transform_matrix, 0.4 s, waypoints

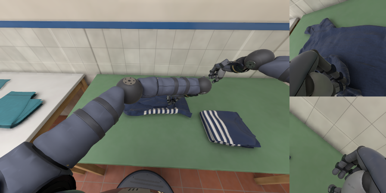R 654 -336 182, 14 1 -99, 98 14 14, 20, tips 15 29 124, 21 64 125, 4 64 125, -13 65 122, -28 67 109. L 557 -121 62, 0 0 -100, -61 -79 0, 0, tips 15 -41 125, 23 -51 126, 5 -51 126, -12 -47 121, -28 -49 110. Head 7 46. Camera 130 10 523, 69 8 -72, 12 -99 0
right matrix: -0.138 0.981 0.137 0.654 0.990 0.137 0.014 -0.336 -0.005 0.138 -0.990 0.182; gripper: 0.020; thumb: 0.015 0.029 0.124; index: 0.021 0.064 0.125; middle: 0.004 0.064 0.125; ring: -0.013 0.065 0.122; little: -0.028 0.067 0.109
left matrix: 0.794 -0.608 0.003 0.557 -0.608 -0.794 0.000 -0.121 0.003 -0.002 -1.000 0.062; gripper: 0.000; thumb: 0.015 -0.041 0.125; index: 0.023 -0.051 0.126; middle: 0.005 -0.051 0.126; ring: -0.012 -0.047 0.121; little: -0.028 -0.049 0.110
head: 0.122 0.798

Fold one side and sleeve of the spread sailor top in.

right matrix: -0.138 0.981 0.137 0.654 0.990 0.137 0.014 -0.336 -0.005 0.137 -0.990 0.182
left matrix: 0.801 -0.598 0.003 0.563 -0.598 -0.801 -0.001 -0.124 0.003 -0.001 -1.000 0.050; thumb: 0.020 -0.076 0.107; index: 0.018 -0.031 0.116; middle: 0.005 -0.042 0.121
